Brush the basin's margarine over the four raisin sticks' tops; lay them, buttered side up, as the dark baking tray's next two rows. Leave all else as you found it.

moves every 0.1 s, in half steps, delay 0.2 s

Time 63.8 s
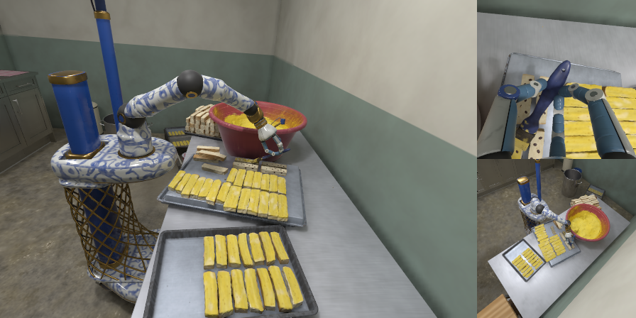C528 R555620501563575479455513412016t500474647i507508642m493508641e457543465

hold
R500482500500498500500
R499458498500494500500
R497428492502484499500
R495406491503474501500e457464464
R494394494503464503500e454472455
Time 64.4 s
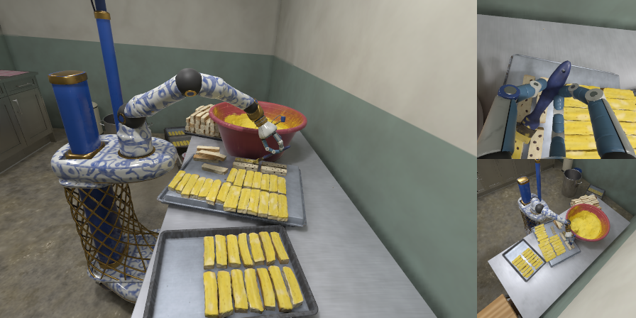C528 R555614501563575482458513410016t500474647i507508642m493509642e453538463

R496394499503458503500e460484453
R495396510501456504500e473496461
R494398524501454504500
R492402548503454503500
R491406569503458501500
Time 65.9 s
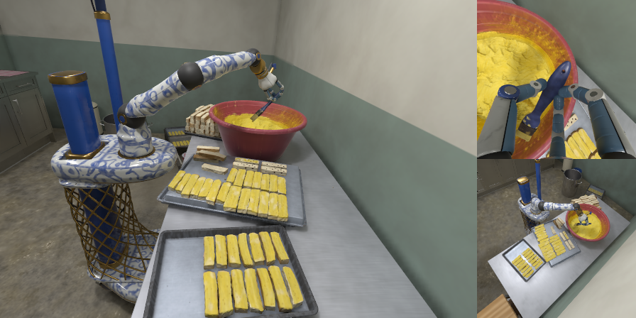C528 R550570559559571539544512411016t500474647i507508642m493509642e458539478

R495574604507488485500
R496580599506490487500
R495582587504492488500e524542549
R496580572505492490500e521542541
R497576550505494492500e515536531
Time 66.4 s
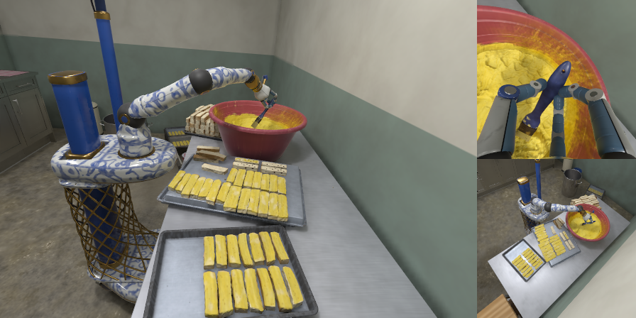C528 R549589588562561548554510417016t500474647i507508642m493509642e465548492

R497568533504496494500
R497554516
R502538506
R511518507
R520506510
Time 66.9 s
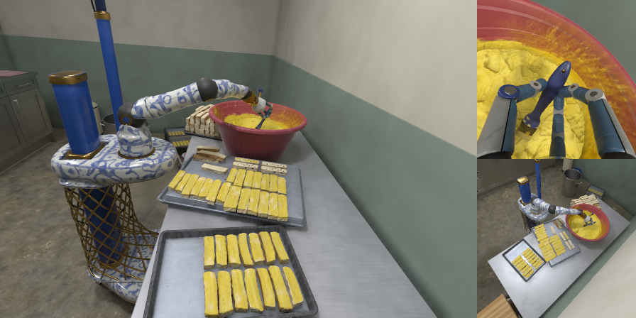C528 R549606599564557552558509419016t500474647i507508642m493509642e468555497

R524502513
R525496510
R520476501
R512456485
R503432461501504502500
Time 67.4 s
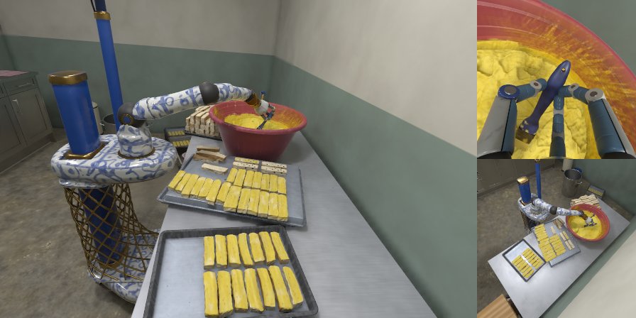C528 R554607601563557552558510419016t500474647i507508642m493508641e469559502

R496416437499506504500
R487412422498508505500
R478416410496510508500
R474422405495510510500
R473426401496512512500e467454431
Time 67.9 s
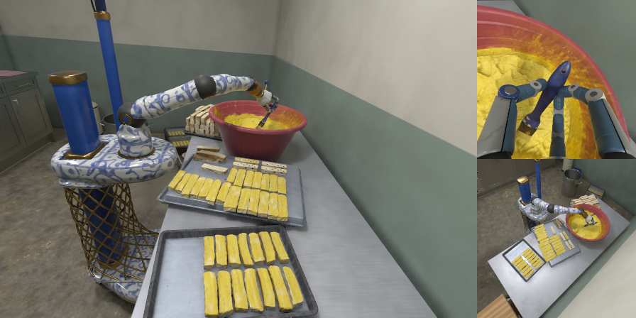C528 R554589589564559549555510417016t500474647i507508642m493509642e465549492

R471432398496512512500
R468438395497512514500
R467444391497514514500
R468454388495516515500
R467468384497518514500
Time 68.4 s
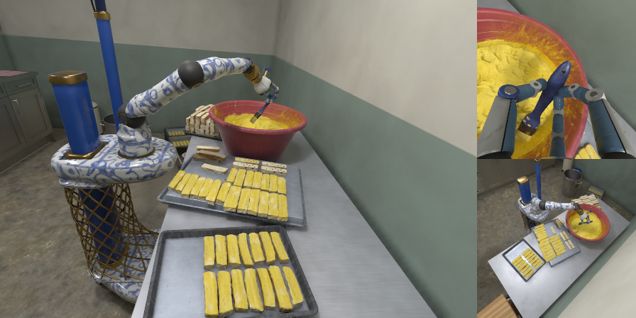C528 R546570562563566541544513411016t500474647i507508642m493509642e455535474

R465482381497520514500
R465504381498524511500
R467526384499528509500
R469548390498534505500
R471564398498538501500
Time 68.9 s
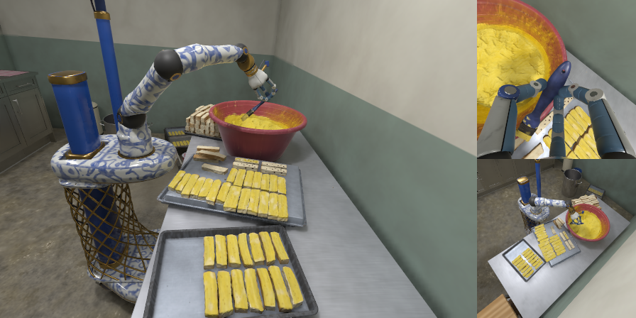C528 R537564531562573528527514405016t500474647i507508642m493509642e439527457

R477578413497540499500
R481586424497540497500e466470517
R485578442496536495500e482476526
R486564456496530495500
R492546471497522497500
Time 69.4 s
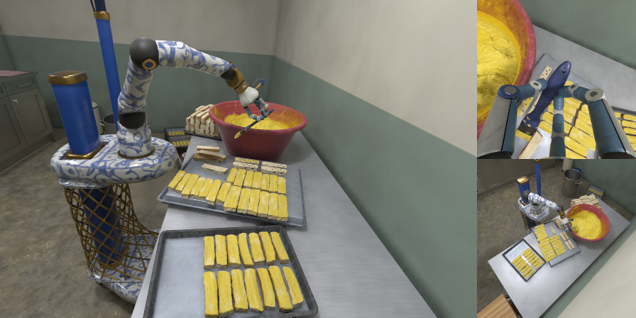C528 R530584503569573503490513401016t500474647i507508642m493509642e424517454

R495530481497514497500
R497516491
R497504499500502500500
hold
hold
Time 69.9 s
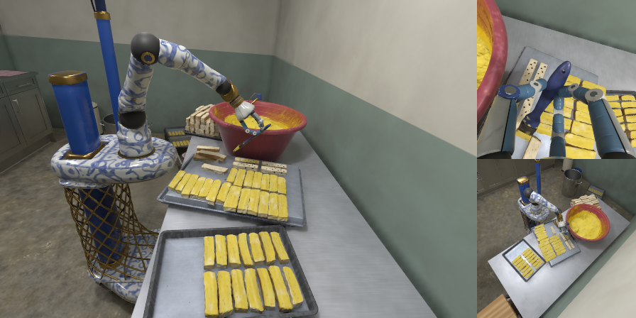C528 R528593497571570491476512404016t500474647i507508642m493509642e424516458

R500500500
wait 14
R500502500
R497516503498502501500
R492534507
R488558513497504499500
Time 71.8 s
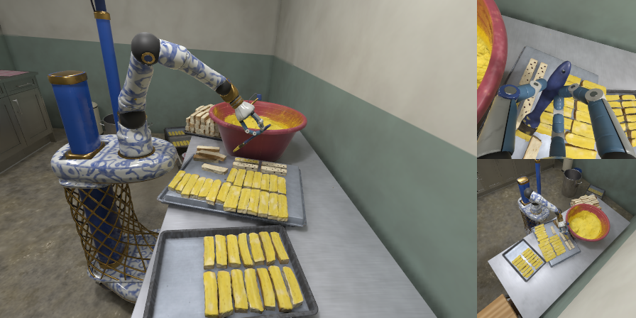C528 R528595497570570491476511404016t500474647i507508642m493509642e425516458

R489578517497504497500e549530501
R506578517497502497500e563544496
R520566510497502499500e563546496
R525548504
R523530498
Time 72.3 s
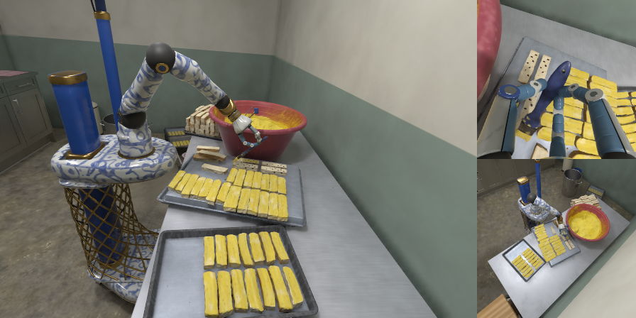C528 R529613500571569487473509404016t500474647i507508642m493509642e438525458

R516514496
R512504498
R521498499499498498500
R533498498
R552498496499496498500
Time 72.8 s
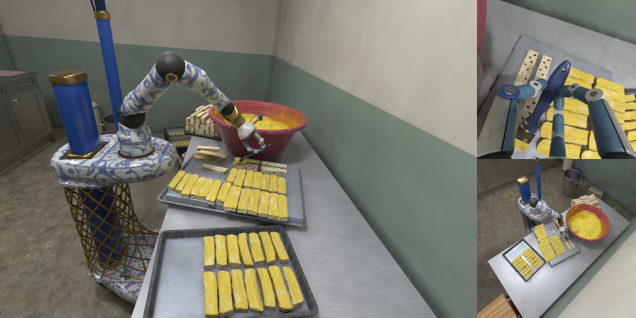C528 R534617500571569487473509404016t500474647i507509642m493509641e443529458

R564498496499494498500
R573498495499494498500e530534500
R570498494499494498500e530538500
R556498495
R535496498
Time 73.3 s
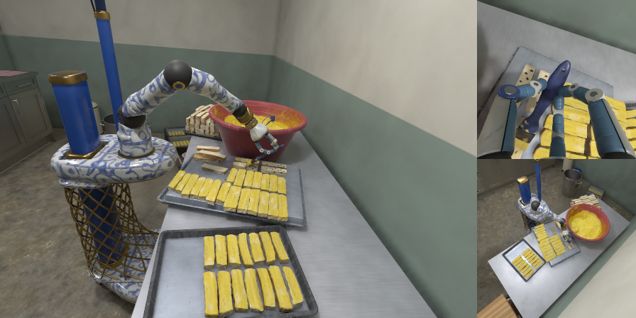C528 R549617499572569489477509403016t500474647i507509642m493509641e449535459

R504490501
R471484502
R434484505500502500500
R411492507500506500500e457456494
R405498507500508500500e457460494
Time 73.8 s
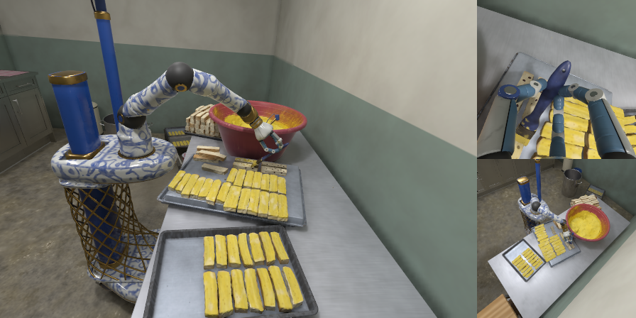C528 R548614499572569490478509403016t500474647i507508642m493509642e448534459

R413504506501508502500e466466500
R446510505
R484514502
R503514497
R506510498
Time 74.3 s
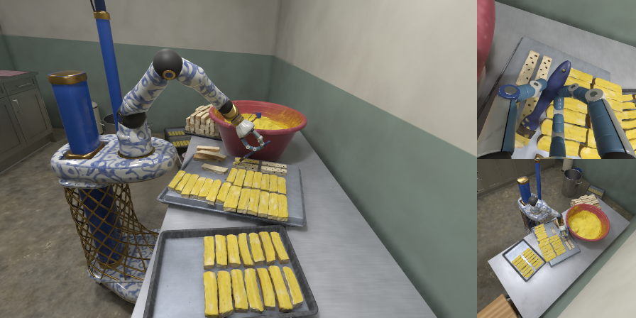C528 R531616501572569487473509404016t500474647i507508642m493509642e441527458

R506504500
R508502499
R520500497
R533500498499498498500
R552498496499496498500
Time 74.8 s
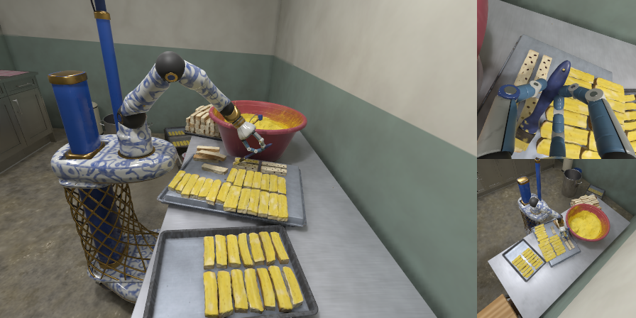C528 R534617500571569487473509404016t500474647i507509642m493509641e443529458

R566498495499494498500
R573498495499494498500e530534500
R571498496499494498500e530536500
R556498495
R537498497
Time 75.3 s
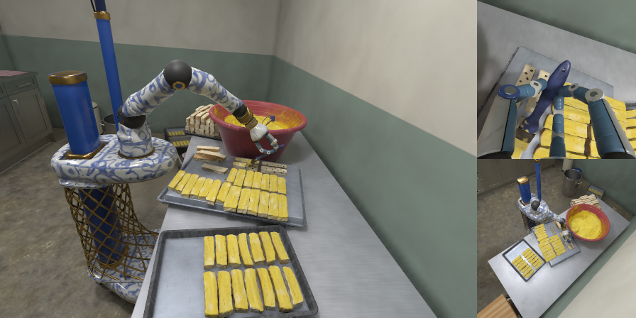C528 R549617499572569489477509403016t500474647i507509642m493509641e448534459

R519498500501498497500
hold
hold
hold
hold
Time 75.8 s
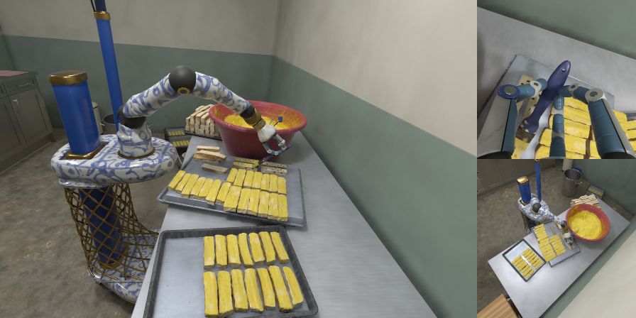C528 R556617499572569491479509403016t500474647i507509642m493509641e452539460

R500480500500498500500
R499458503500496500500
R496426508501486502500e471470491
R494400513502476506500e462466482
R490384519503468509500e463476473
R487376530504460511500e475496466
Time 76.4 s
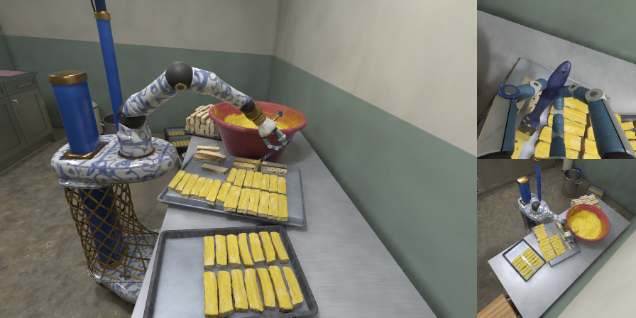C528 R556605500572570496486509401016t500474647i507508642m493509642e446533458

R487378547502456510500e495510474
R488386562502456510500e513516495
R489404581503460508500
R491420599501464504500
R493446615502472499500
